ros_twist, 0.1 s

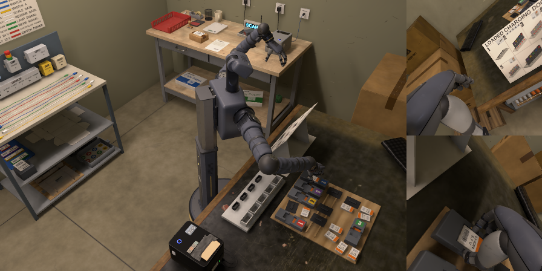R 398 -428 887, 10 -13 -99, 79 61 0, 23, tips 15 20 124, 15 73 125, 6 44 64, -10 43 57, -22 41 52. L 420 250 1255, 0 0 -100, -65 76 0, 96, tips 15 12 123, 21 -106 124, 4 -106 125, -13 -107 122, -28 -104 102. Base. Camera -484 -1531 2362, 17 73 -66, 97 -26 -4

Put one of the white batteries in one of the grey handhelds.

right_twist: {linear: {x: 0.000, y: 0.001, z: 0.039}, angular: {x: 0.00, y: 0.00, z: 0.00}}
right_gripper: {position: 0.026}
right_thumb: {thumb_x: 0.000, thumb_y: 0.000, thumb_z: 0.000}
right_index: {index_x: 0.000, index_y: 0.000, index_z: 0.000}
right_middle: {middle_x: 0.000, middle_y: 0.000, middle_z: 0.000}
right_ring: {ring_x: 0.000, ring_y: 0.000, ring_z: 0.000}
right_little: {little_x: 0.000, little_y: 0.000, little_z: 0.000}
left_twist: {linear: {x: 0.000, y: 0.000, z: 0.000}, angular: {x: 0.00, y: 0.00, z: 0.00}}
left_gripper: {position: 0.096}
left_thumb: {thumb_x: 0.000, thumb_y: 0.000, thumb_z: 0.000}
left_index: {index_x: 0.000, index_y: 0.000, index_z: 0.000}
left_middle: {middle_x: 0.000, middle_y: 0.000, middle_z: 0.000}
left_ring: {ring_x: 0.000, ring_y: 0.000, ring_z: 0.000}
left_little: {little_x: 0.000, little_y: 0.000, little_z: 0.000}
cmd_vel: {linear: {x: 0.000, y: 0.000}, angular: {z: 0.00}}
